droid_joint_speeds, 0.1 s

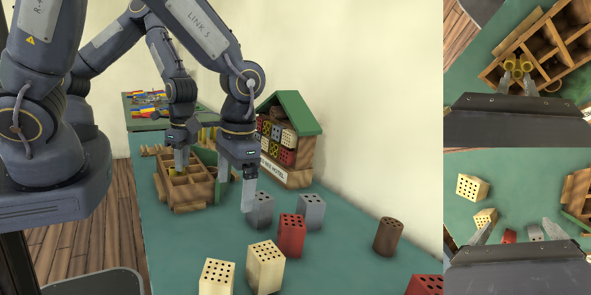R joints 5 25 -16 105 -17 46 -8, 423 -347 936, 0 1 -100, -1 100 1, 110. L joints -24 57 21 100 -46 50 31, 377 -74 880, 0 0 -100, 70 71 0, 29. Torso joints 541. Base. Camera 223 -758 1201, 36 87 -35, 93 -36 4

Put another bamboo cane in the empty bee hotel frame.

[0.00, 0.01, 0.00, 0.00, 0.00, 0.00, 0.00, 0.00, 0.17, -0.22, 0.15, 0.01, 0.07, 0.22, -0.17, 0.74, 0.001, 0.000, 0.000, 0.00]
